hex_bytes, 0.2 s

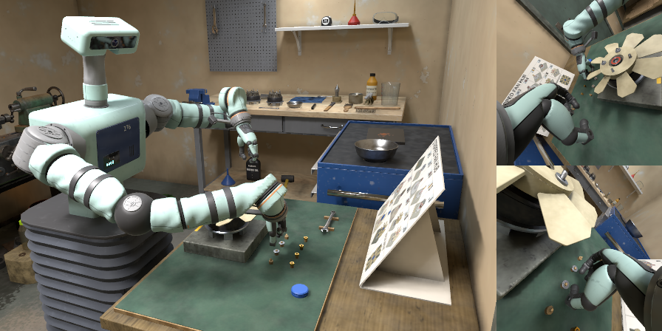R 54 532 942, 1 100 0, 37 -1 93, 14, tips 14 21 91, 14 58 92, 5 37 62. L -15 390 1176, 0 100 0, -54 0 84, 14, tips 14 -21 91, 14 -58 91, 5 -37 62. Base. Camera 583, -1 32 95, 100 4 0

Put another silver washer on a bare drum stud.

801803816800800800D43800800800800800800800800800800800800800800800D18800800800800800800800800800800800800
